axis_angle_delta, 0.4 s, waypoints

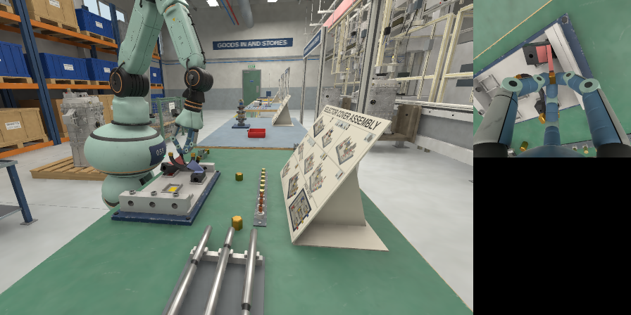R 272 -184 913, -28 -5 -96, 82 51 -27, 2, tips 0 -10 145, 9 6 146, -5 2 143. Base. Camera 572 -918 1120, -14 95 -29, 99 14 -2

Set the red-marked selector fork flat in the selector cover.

position: -1.3 0.1 0.4; rotation: -0.03 -1.00 0.01 9.6; gripper: 1.1; thumb: 0.0 1.7 -1.0; index: -2.6 -1.8 -2.2; middle: 1.6 -0.8 -1.2
